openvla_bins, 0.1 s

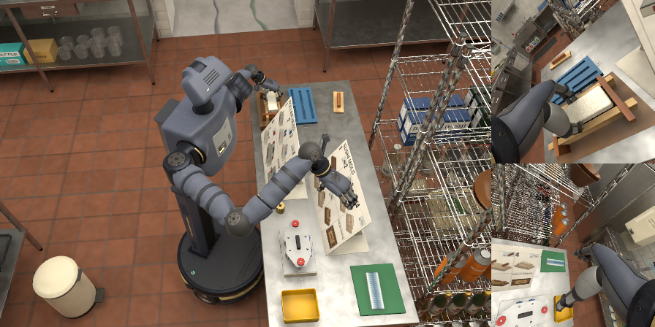R 311 108 1498, 5 61 79, 90 33 -30, 96, tips 15 -12 123, 21 106 124, 4 106 125, -13 107 122, -28 104 102. L 142 -344 2339, 5 61 79, -100 8 0, 44, tips 15 -16 125, 23 -75 126, 7 -75 126, -10 -43 56, -22 -42 51. Base. Camera 1758, -5 -60 -79

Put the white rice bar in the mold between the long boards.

128 128 128 128 128 128 255 128 128 128 128 128 128 128 128 128 128 128 128 128 128 128 128 128 129 129 129 128 76 128 128 128 128 128 128 128 128 128 128 128 128 128 128 128 128 128 128
